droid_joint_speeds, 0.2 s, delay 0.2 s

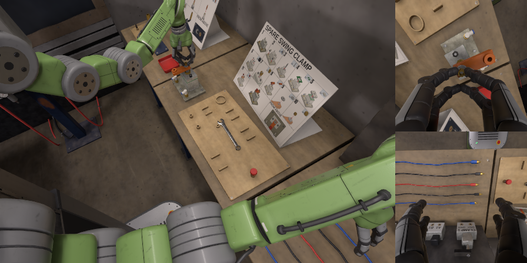R joints 14 10 70 35 115 154 10, 561 -319 270, 0 0 -100, 0 100 0, 126, tips 18 -74 147, 18 74 147, -18 74 147, -18 -74 147. L joints 31 34 16 52 134 129 73, 556 485 144, 0 0 -100, -87 50 0, 8, tips 19 12 146, 18 -12 146, -18 -6 144, -18 6 144. Torso joints 808. Base. Camera 299 -316 817, 15 53 -83, 88 -46 -14

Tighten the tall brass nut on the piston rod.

[0.00, 0.00, 0.00, 0.00, 0.00, 0.00, 0.00, 0.00, 0.000, 0.000, 0.000, 0.000, 0.000, 0.000, 0.000, 0.000, 0.000, 0.000, 0.000, 0.000, -0.07, -0.17, 0.26, -0.10, 0.05, -0.06, -2.12, 1.00, -0.002, 0.011, 0.005, 0.000, -0.013, 0.004, 0.000, -0.006, 0.002, 0.000, 0.006, 0.001, 0.000, 0.000, 0.000, 0.00]
